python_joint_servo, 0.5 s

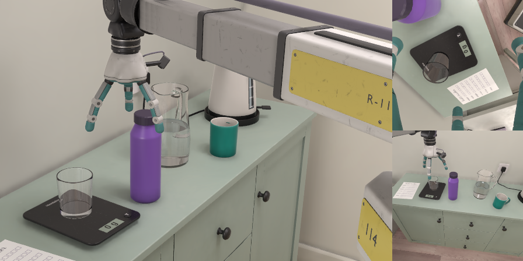R joints 61 175 175 0 -90 -146, 428 -694 249, 0 0 -100, 10 99 0, 142, tips 0 -83 146, 71 41 147, -71 41 147. Torso joints 815. Camera 457 594 730, -13 -92 -37, -99 12 3
arm.servo_j([1.072, 0.175, 0.175, -0.002, -1.570, -2.540])
arm.gripper.move(0.142)
arm.move_thumb(0.000, -0.083, 0.146)
arm.move_index(0.071, 0.041, 0.147)
arm.move_middle(-0.071, 0.041, 0.147)
torso.move(0.815)

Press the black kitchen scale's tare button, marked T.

finish()
